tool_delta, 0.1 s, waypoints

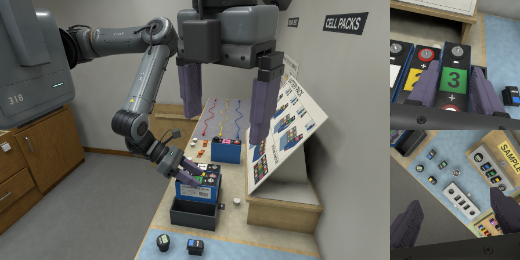R 33 110 249, 3 100 5, 73 1 -69, 94. L -2 433 523, 81 55 -17, -20 0 -98, 45. Base. Camera 563, -1 45 89, 100 2 0

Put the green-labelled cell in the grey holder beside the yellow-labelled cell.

R500500500 L495500503500500501489 B500500500
